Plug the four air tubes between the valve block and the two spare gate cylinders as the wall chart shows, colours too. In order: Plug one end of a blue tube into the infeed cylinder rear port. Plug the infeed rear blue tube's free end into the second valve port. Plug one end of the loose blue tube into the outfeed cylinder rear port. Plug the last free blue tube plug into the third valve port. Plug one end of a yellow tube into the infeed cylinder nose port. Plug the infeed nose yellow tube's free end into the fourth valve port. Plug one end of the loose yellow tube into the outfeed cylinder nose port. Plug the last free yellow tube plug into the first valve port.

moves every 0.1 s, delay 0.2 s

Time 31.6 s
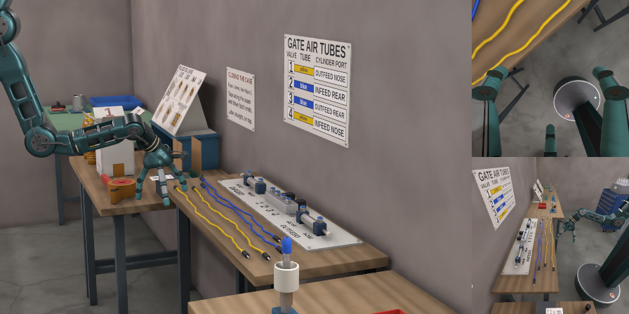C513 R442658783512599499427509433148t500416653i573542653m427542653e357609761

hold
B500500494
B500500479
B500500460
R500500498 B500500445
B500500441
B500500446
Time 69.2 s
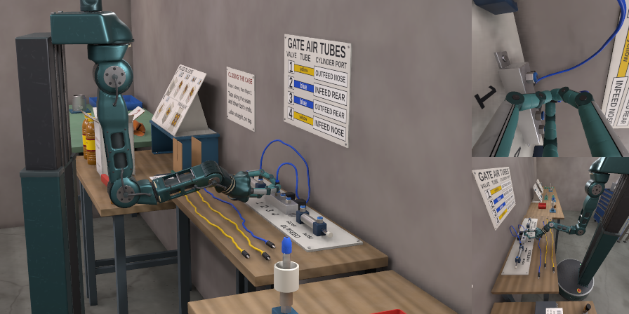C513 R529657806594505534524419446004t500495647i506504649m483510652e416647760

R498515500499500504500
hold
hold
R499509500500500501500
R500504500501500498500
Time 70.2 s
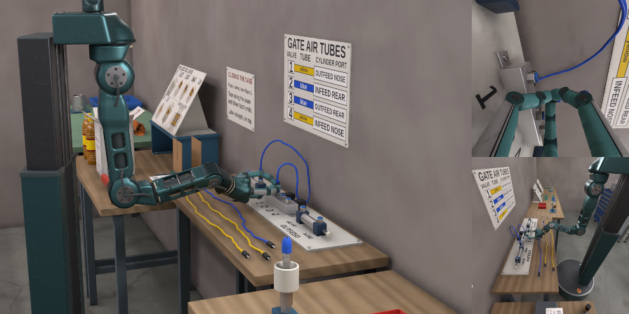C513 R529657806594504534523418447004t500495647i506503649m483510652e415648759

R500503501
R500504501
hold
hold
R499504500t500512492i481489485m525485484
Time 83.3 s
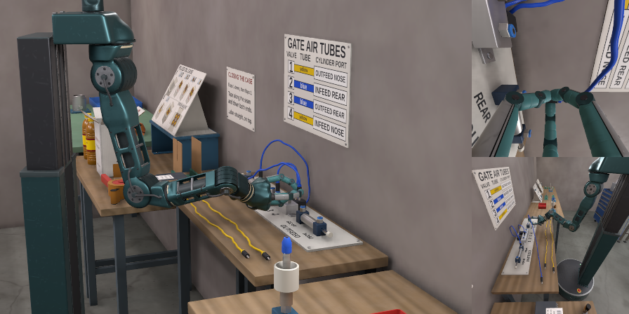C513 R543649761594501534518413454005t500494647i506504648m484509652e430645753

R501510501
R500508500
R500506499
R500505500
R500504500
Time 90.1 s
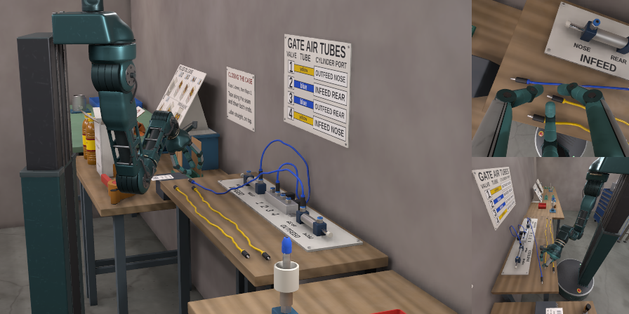C513 R459656866542587524517519403028t500478653i520511653m481511652e420644782

R490509514504502507500
R495507507
R498503502501500501500
R500500500
hold
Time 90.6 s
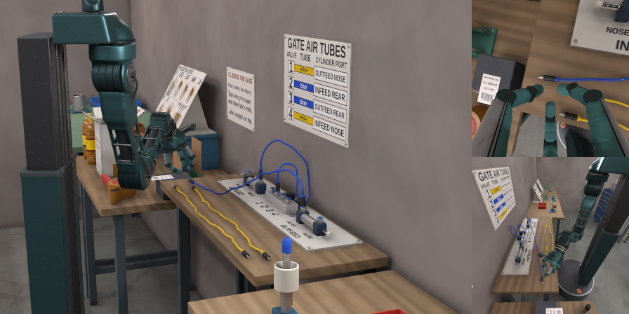C513 R451659876530591529507528404028t500478653i520511653m481511652e420643786

hold
hold
R504504504497501504500
R509507508493503509500
R513509511490504512500
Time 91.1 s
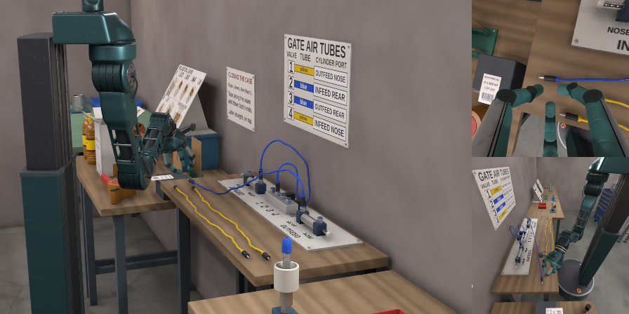C513 R451659876530591530507529405028t500478653i520511653m481511652e420643786

R515510512489504514500
R514512512488504514500
R513512510489504513500
R508514506490503511500
R504516503493501508500
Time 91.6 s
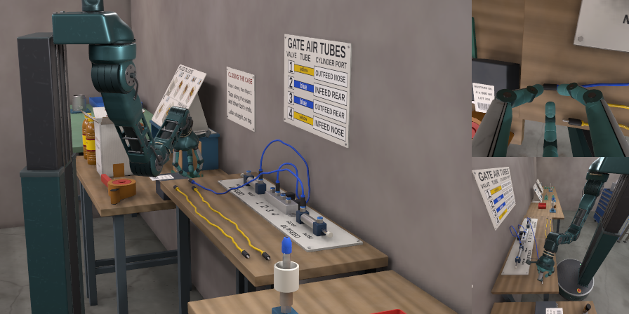C513 R457665881509599511496511401028t500478653i520511653m481511652e428636799

R501516501496500504500
R500513501
R500507500
R500503499500500500500
hold
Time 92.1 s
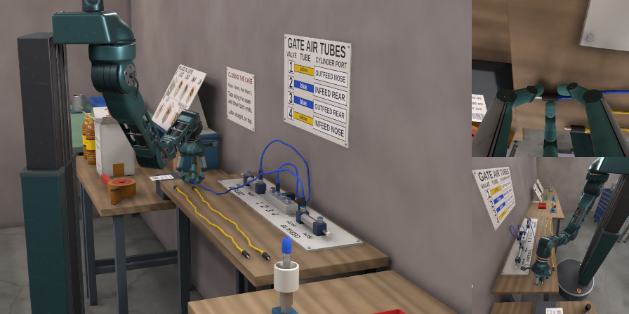C513 R459672883500600502494502400028t500478653i519511652m481511652e432631805

hold
R500502500t500503499i498499500m502499500
Rt500506499i496498500m504498500
Rt500505500
Rt500504500i496498500m504498500
Ri496498500m504498500
Rt500499500i496498500m499500500
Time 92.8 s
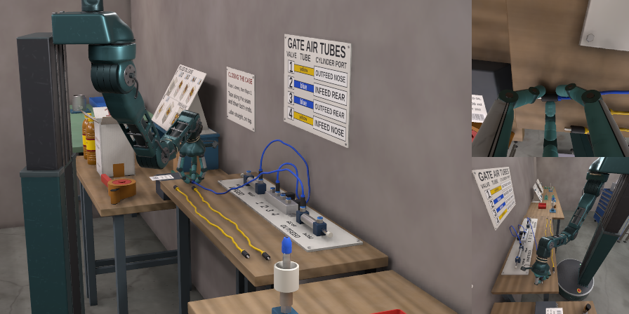C513 R459672882500600502494501400021t500482652i517510652m483510652e432631805

Ri496498500
Rt500507497i492495496m509495496
Rt500522489i476486483m527485483
Rt500532479i464479467m539477467
Rt500529479i463478462m542476460
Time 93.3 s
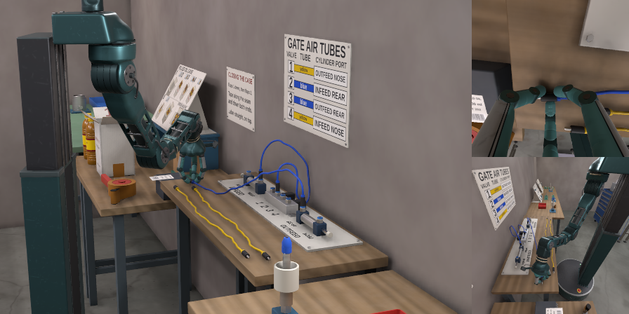C513 R459672882500600501494501400018t500483652i513507652m483510652e432631805

Ri468481467m542476461
Rt500522483
hold
hold
R501490498500499499500
R503479495500498498500
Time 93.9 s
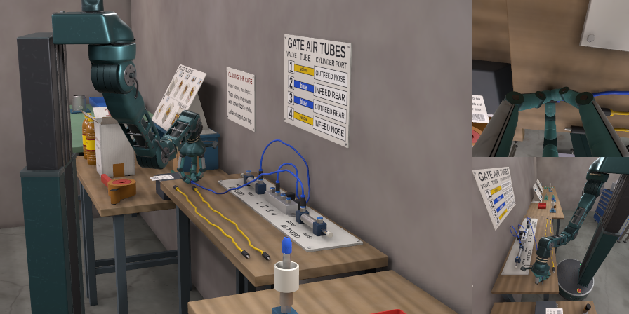C513 R459672883500600502494501400005t500495647i506504648m483510652e432631805

R509476488501495493500
R514483479501492489500
R518490472501490486500
R520493470500489485500
R520495470500489484500
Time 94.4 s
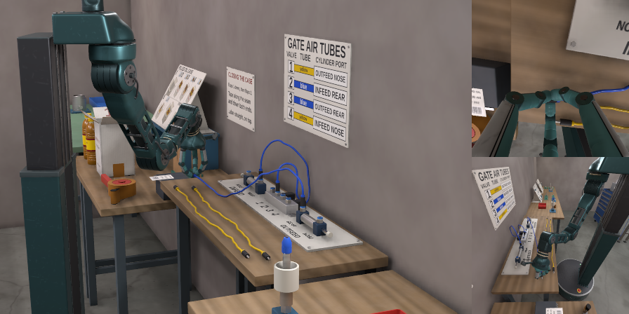C513 R462665878508600503500503400005t500495647i506504648m483510652e432632803

R520495471499489484500
R520495471499490484500
R520495471499490484500
R520496470498490483500
R520496471498490483500
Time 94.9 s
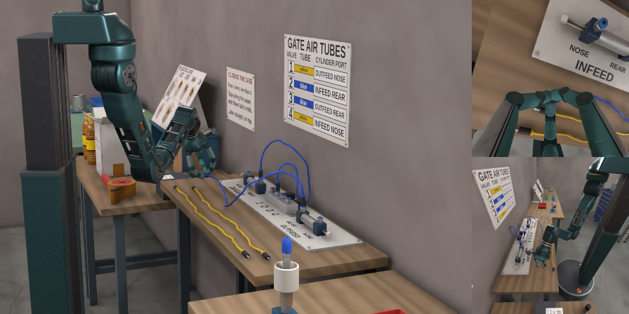C513 R473661863534594507520500402005t500495647i506504648m483510652e429639791

R520496471497491484500
R520496471497491484500
R520496471497491483500
R520496471497491483500
R520495471496492483500
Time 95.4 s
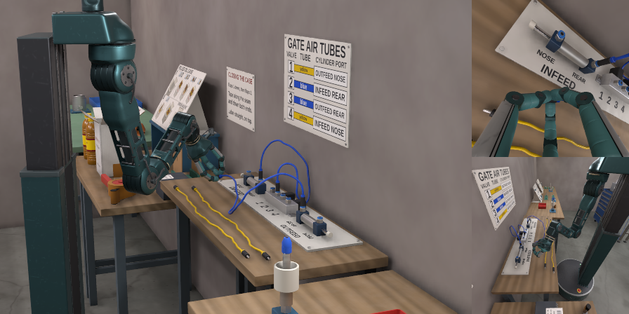C513 R484659848558580512535488407005t500495647i506504648m483510652e425644778

R520495471495492483500
R520496472495492483500
R520497472495492483500
R520496472494492483500
R520496471493493483500
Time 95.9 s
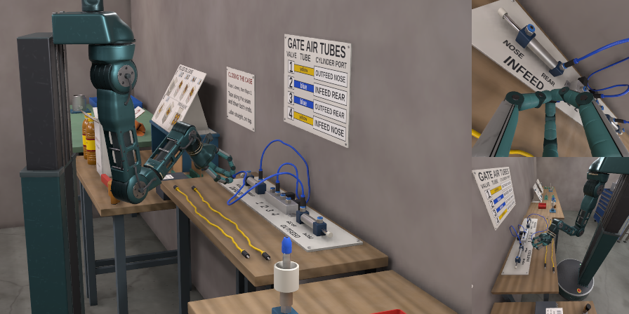C513 R494656833577561517543470415005t500495647i506504648m483510652e418647765

R520496472493493483500
R520496472493493483500
R520496472492493483500
R520496472492494483500
R520496472491494484500
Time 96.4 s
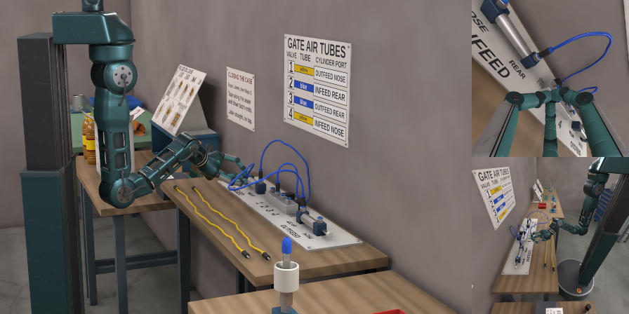C513 R505653819590538523541448425005t500495647i506504648m483510652e411647757

R520496472491494484500
R520495473490494484500
R520496473490495484500
R519496475490496486500
R517497477491496488500
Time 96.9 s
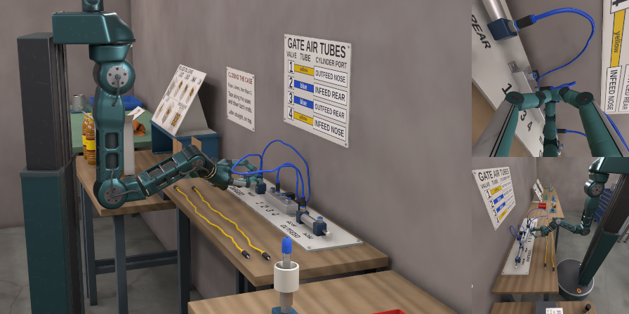C513 R515650804594516529531427439005t500495647i506504648m483510652e406647757

R513497482492497490500
R510498487494498492500
R505499493
R502499497
hold
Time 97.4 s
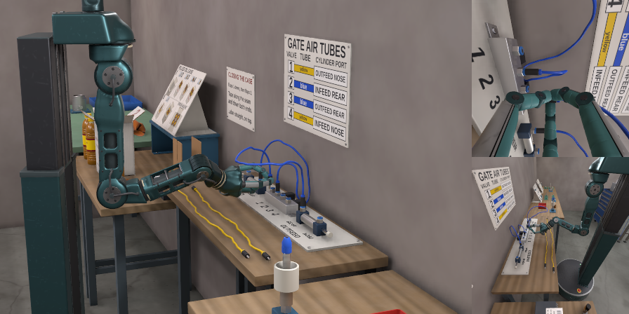C513 R523648794594501534518414452005t500495647i506504648m483510652e408647758

hold
hold
hold
hold
hold
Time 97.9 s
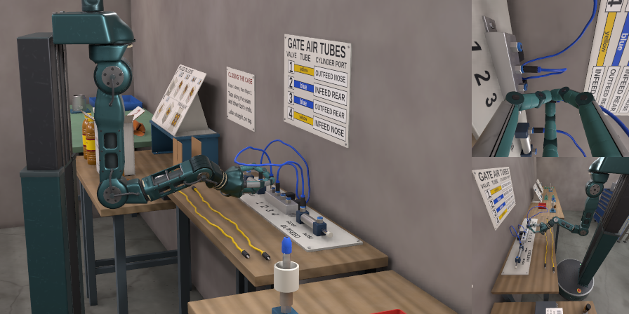C513 R523648793594500534517414453005t500495647i506504648m483510652e408647758

hold
R504501502
R509502504
R514502505500499499500
R516503506
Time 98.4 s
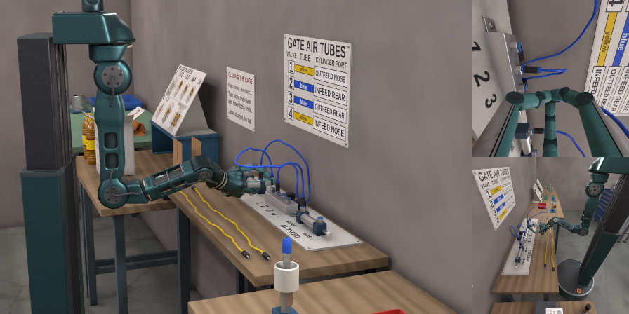C513 R524648793594500534517414453005t500495647i506504648m483510652e409647758

R517504506
R515506506
R510509504
R505511502
R502510501
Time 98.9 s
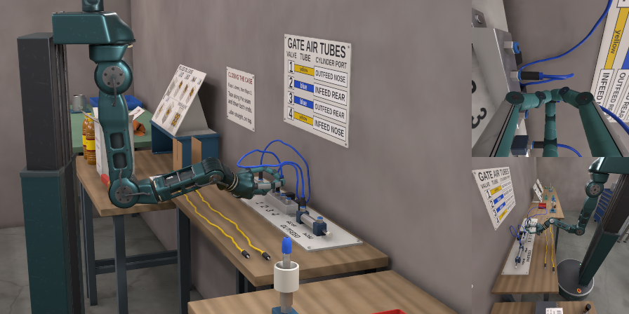C513 R532651796594500535517413453005t500495647i506504648m483510652e416647759

R500508500
R500506500
R500505500
R500504500
hold
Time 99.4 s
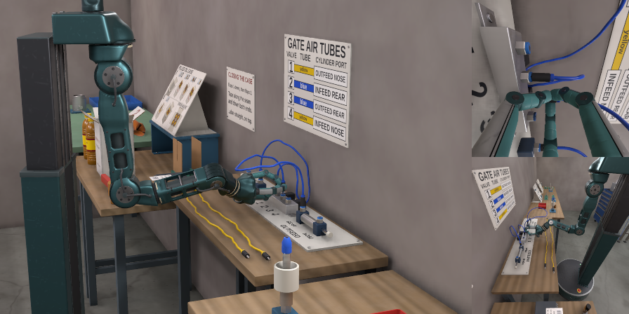C513 R533655797594499535517413453005t500495647i506504648m483510652e417647759

hold
R500504500
R500507500499500502500
R499511500499500503500
R499514500499500504500
